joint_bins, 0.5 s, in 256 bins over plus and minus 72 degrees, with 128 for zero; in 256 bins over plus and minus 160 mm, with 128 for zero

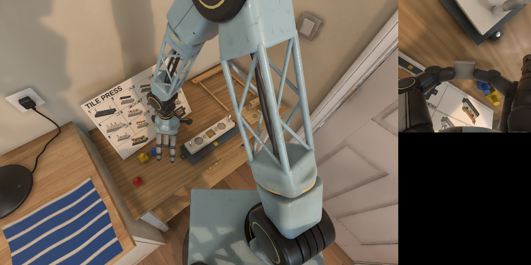R joints -28 35 15 123 -18 24 -117, 460 345 855, -2 1 -100, -99 12 2, 30, tips 0 -29 158, 30 112 167, 0 25 160, -30 111 168. Torso joints 510. Base. Head 1 59. Camera 9 205 1646, 52 1 -85, 2 -100 0

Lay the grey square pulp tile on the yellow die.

122 119 108 136 156 124 176 25 128 129 128 128 120 133 128 127 128 128 122 132 128 128 128 128 128 128
